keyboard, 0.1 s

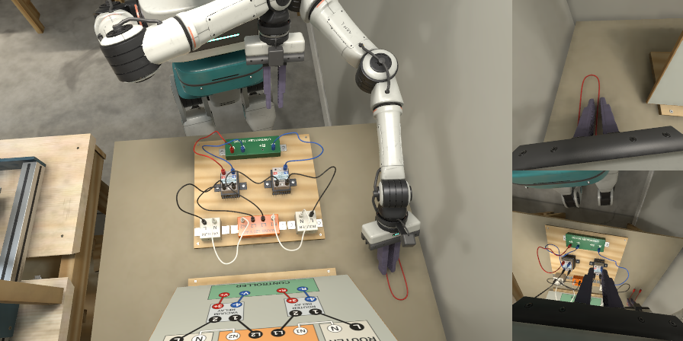R 32 688 494, 2 94 -34, 100 0 7, 19. L 333 913 115, 15 85 -51, -96 0 -28, 14. Base. Camera 930, -2 91 40, 100 2 0

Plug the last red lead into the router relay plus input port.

L> x3
